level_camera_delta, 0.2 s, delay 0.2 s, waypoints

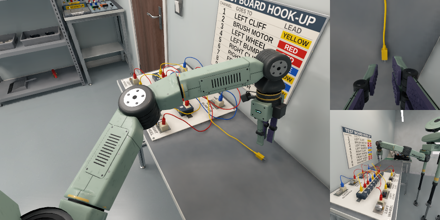R 300 501 417, 13 97 -19, 81 0 58, 22. Base. Camera 593, -3 66 75, 100 4 0

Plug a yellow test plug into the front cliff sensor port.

R498527500501501500500 B500500500
